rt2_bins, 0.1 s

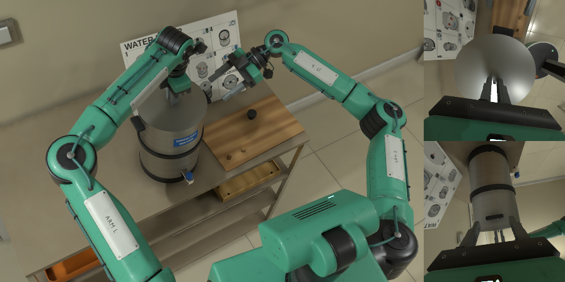R 689 -94 286, -14 86 -49, -99 -17 -1, 67. L 663 61 326, 1 -1 -100, -99 -17 -1, 13. Base. Camera -99 349 1374, 48 -27 -84, -36 -93 10

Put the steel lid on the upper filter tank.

0 129 121 119 119 126 134 130 128 127 134 128 128 128 200 128 128 128
